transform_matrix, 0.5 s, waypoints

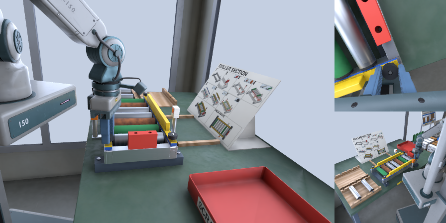R 407 -58 97, 1 0 -100, 8 -100 0, 28. Base. Camera 601 -544 367, -7 94 -34, 99 11 9
matrix: 0.997 0.081 0.006 0.407 0.081 -0.997 0.004 -0.058 0.007 -0.004 -1.000 0.097; gripper: 0.028
base: 0.000 0.000 0.000

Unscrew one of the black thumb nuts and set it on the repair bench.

matrix: 0.873 0.488 0.007 0.407 0.488 -0.873 0.010 -0.056 0.011 -0.006 -1.000 0.097; gripper: 0.039
